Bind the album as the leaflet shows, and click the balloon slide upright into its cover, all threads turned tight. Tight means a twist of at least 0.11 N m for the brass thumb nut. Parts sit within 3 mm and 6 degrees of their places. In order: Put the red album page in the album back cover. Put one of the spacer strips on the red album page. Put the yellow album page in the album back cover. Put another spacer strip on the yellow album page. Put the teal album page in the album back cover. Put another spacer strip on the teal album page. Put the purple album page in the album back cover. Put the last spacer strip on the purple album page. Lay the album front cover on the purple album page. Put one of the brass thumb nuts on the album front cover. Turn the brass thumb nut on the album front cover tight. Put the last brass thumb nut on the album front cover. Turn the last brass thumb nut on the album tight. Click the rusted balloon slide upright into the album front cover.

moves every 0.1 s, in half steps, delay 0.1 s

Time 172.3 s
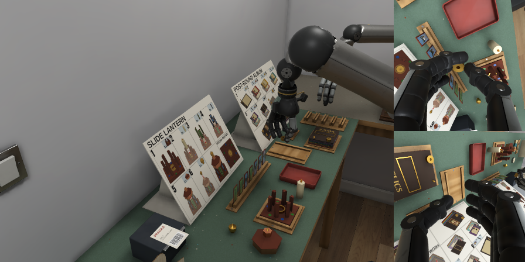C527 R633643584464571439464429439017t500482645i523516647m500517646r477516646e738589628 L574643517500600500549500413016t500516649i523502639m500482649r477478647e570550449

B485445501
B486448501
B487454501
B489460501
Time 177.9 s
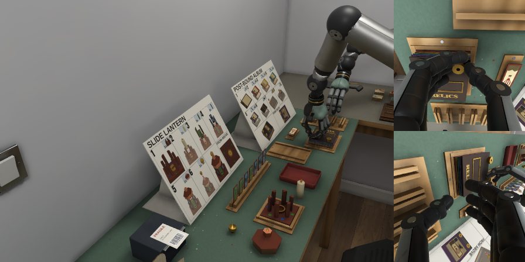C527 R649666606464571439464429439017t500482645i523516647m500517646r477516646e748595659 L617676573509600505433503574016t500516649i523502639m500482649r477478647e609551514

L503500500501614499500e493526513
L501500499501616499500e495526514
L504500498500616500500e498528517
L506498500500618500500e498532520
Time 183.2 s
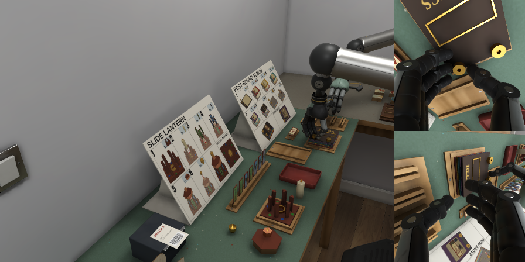C527 R649666606464571439464429439017t500482645i523516647m500517646r477516646e748595659 L618677573500600500545500410018t500519644i523483646m500483646r477484647e597577509

Lt500501500i500499500m500501500r500501500
Lt500498499i500500499m500501499r500501499
Lt500497499m500502499r500502499
L500500497500526500500t500495499i500502500m500503499
L500500497500572500500t500496499
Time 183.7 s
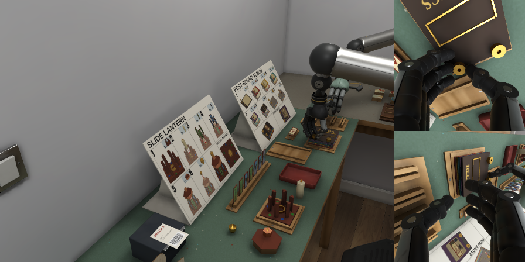C527 R649666606464571439464429439017t500482645i523516647m500517646r477516646e748595659 L618677573500600500542500409015t500517644i523485646m500484646r477487646e597577509

L501498499501606499500r500501500e510474510
L501498499501618499500i500502500m500504499r500502500
L500498497500618500500e513468510
L500498497501618501500
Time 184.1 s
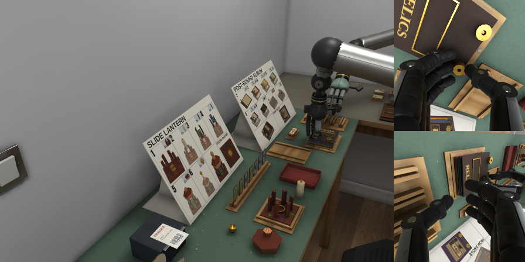C527 R649666606464571439465429439017t500482645i523516647m500517646r477516646e748596659 L618677573500600500467500406014t500517644i523486646m500484646r477489646e599570510

L503498497500618500500t500496499e514468511
L501498496500618500500
L500498497500616500500e517468511
L500498497500618500500m500505499
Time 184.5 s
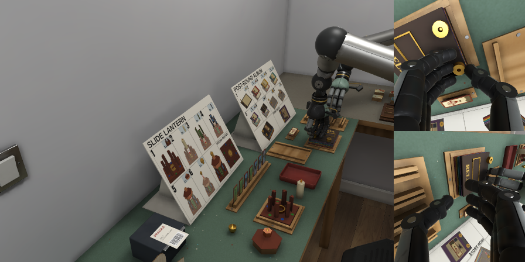C527 R649666606464571439465429439017t500482645i523516647m500517646r477516646e748595659 L618677573500600500406500466014t500516644i523487646m500484647r477489646e602563512

L500498497500618500500
L501498496500618500500e522470515
L501498496500620500500
L501498496500620500500e526470516
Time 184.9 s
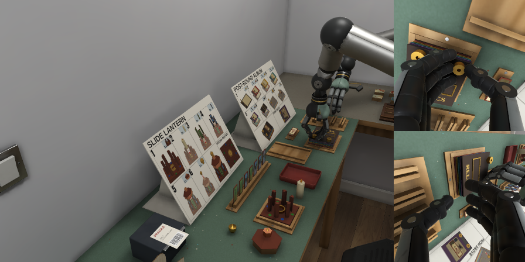C527 R649666606464571439465429439017t500482645i523516647m500517646r477516646e748595659 L618677573500600500414500551014t500516644i523487646m500484647r477489646e607557515

L500498497500616500500
L500498497500616500500e529474519
L500498497500616500500
L498498496500616500500e516488510
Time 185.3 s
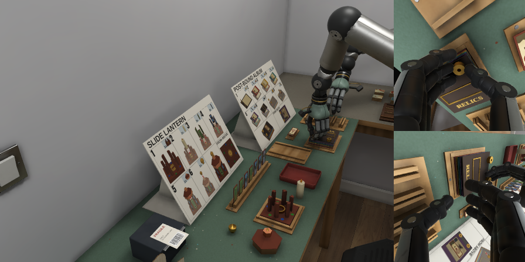C527 R649666606464571439464429439017t500482645i523516647m500517646r477516646e748595659 L618677573500600500485500599014t500516644i523487646m500484647r477489646e613551519

L500498494500612500500e503498503
L498498496500612500500e501500501
L498498496500614500500i500501500r500501500e502502504
L500498497500612500500e504500504
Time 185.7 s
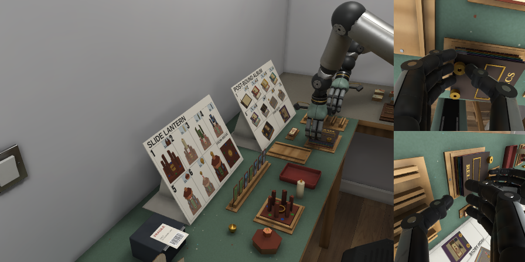C527 R649666606464571439464429439017t500482645i523516647m500517646r477516646e748595659 L618677573500600500564500577014t500517645i523487646m500485647r477489646e614550519

L500498497500612500500e500504503
L500498497500614500500e497506500
L498498496500612500500e502500504
L498498496500614500500
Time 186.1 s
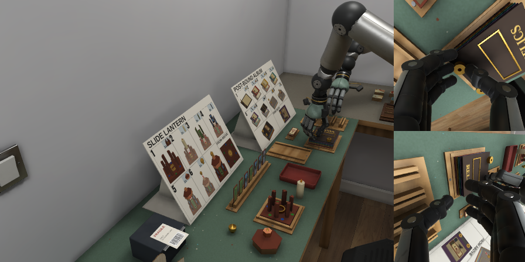C527 R649666606464571439464429439017t500482645i523516647m500517646r477516646e748595659 L618677573500600500600500502014t500517645i523488646m500485647r477490646e614550519

L500498497500606500500
L499498499500564500500
L497498497500522500500t500495499
hold
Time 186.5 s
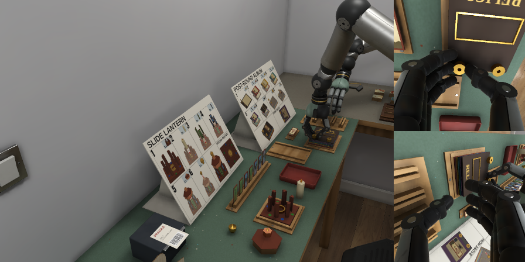C527 R649666606464571439465429439017t500482645i523516647m500517646r477516646e748595659 L618677573500600500584500445014t500517645i523488646m500485647r477490646e618547521

hold
L500498497500490500500t500496499m500503499
L500498497500476500500t500499500m500501500
L500500497500440500500t500501500m500499500
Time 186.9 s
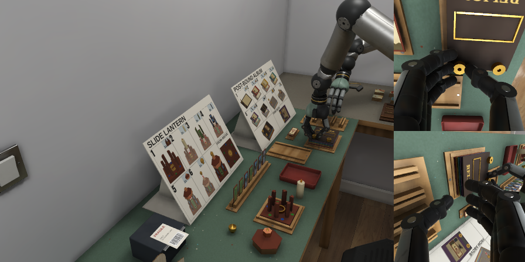C527 R649666606464571439465429439017t500482645i523516647m500517646r477516646e748595659 L618677573500600500586500448014t500517645i523488646m500485647r477490646e617548521

L500500497501402501500i500499500r500499500e451544473
L500498497501386501500t500501500i500498500m500499500r500498500e437562465
L498498496500382500500t500501500m500499500
L500498497500382500500t500504499i500496500m500497500r500496500
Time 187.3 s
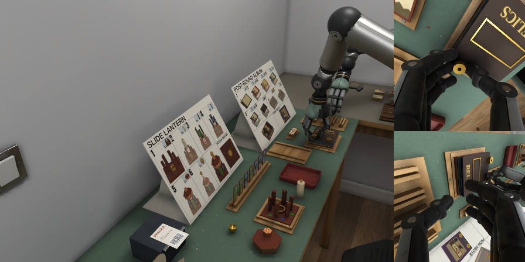C527 R649666606464571439464429439017t500482645i523516647m500517646r477516646e748595659 L617677572500600500599500517018t500519645i523487646m500483647r477489646e606557514

L503500500500382500500t500505499i500494500m500496499r500492500
L503498500500382500500t500505499
L501498499499384501500t500502500i500496501r500494501
L501500496499382501500t500499500
